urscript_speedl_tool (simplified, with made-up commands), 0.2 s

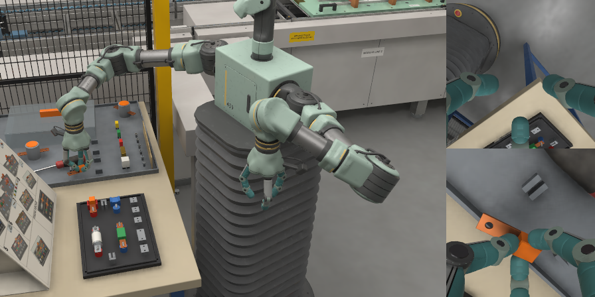R -462 1113 1536, 0 100 0, 83 0 56, 12, tips 0 -10 146, 15 8 146, -13 6 146. L 123 868 1085, 0 100 0, 9 0 -100, 47, tips 0 32 146, 27 -16 146, -27 -16 147. Base. Camera 2027, 1 56 83, 100 -3 0

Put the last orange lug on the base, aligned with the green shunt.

right: speedl(in_tool([-0.212, 0.005, -0.068, 0.02, 0.02, -1.23]), a=5)
right: rq_move(255)
right: set_thumb([0.000, 0.000, 0.000])
right: set_index([0.000, 0.000, 0.000])
right: set_middle([0.000, 0.000, 0.000])
left: speedl(in_tool([0.000, 0.000, 0.000, 0.00, 0.00, 0.00]), a=5)
left: rq_move(171)
left: set_thumb([0.000, 0.000, 0.000])
left: set_index([0.000, 0.000, 0.000])
left: set_middle([0.000, 0.000, 0.000])
set_base([0.000, 0.000, 0.00])
